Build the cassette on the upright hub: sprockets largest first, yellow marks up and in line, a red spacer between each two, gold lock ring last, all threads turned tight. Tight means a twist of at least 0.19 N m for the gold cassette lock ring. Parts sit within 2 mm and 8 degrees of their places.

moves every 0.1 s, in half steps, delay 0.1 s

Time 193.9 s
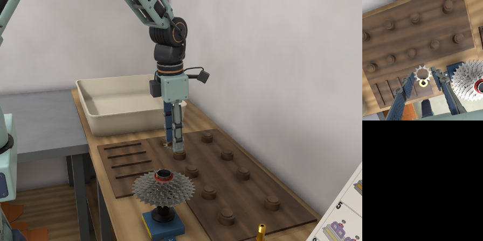C524 R500604454507600503534500406051e447477408

R488464402500486498500
R487468404500486498500
R485472403500486498500
R485486403500486498500
R488502408500486498500
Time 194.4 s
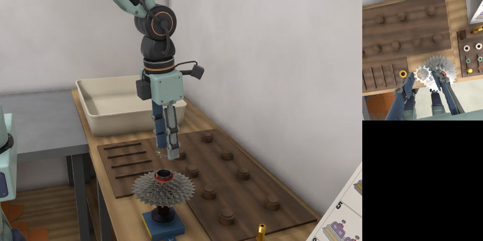C524 R496595427510599506546500411051e429469397

R492516432500488498500
R495524462500492500500
R497522487e513508483
Re506506491
R500502500
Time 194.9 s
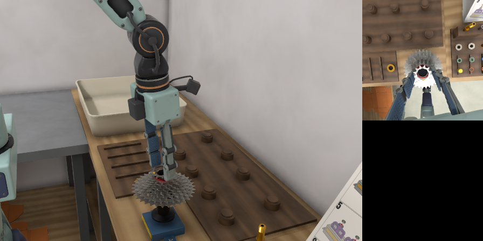C524 R495599414510599507553501415051e426469391

hold
hold
R504504501
R505508503
R503508503
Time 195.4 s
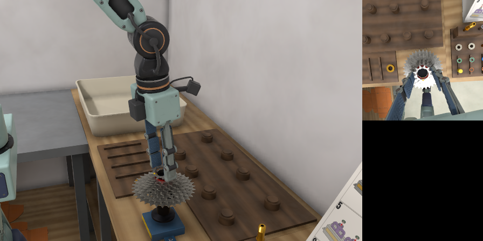C524 R495600414510599507553501415051e426470390

R502504500500498498500
R504500501
R505500503498500500500
R505502503497500503500
R505502503497500505500
